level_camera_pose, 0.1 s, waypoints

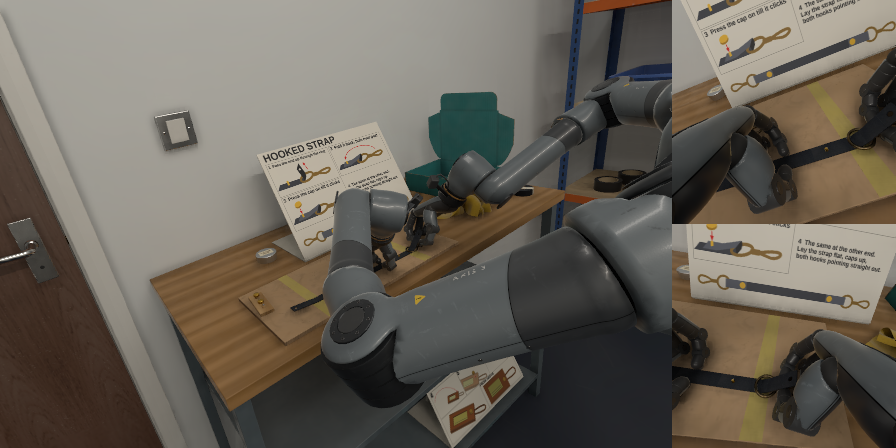R 141 442 842, -34 90 -28, -38 14 91, 1, tips 17 32 108, 25 54 110, 6 44 68, -13 42 60. L 41 448 771, 23 96 18, 70 -4 -71, 5, tips 18 -30 108, 25 -57 110, 6 -45 63, -14 -43 56. Base. Camera 456, -6 39 92, 99 14 0
R535610460466590472462514591001t500500500i500500500m500500500r500500500 L510612443523596518570496429005t500500500i500500500m500500500r500500500 B500500500

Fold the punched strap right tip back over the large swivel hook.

R532607456468583455447524581000t500503500i500503500m500499505r500499505 L510612443524596518570496429000t502490496i499510494
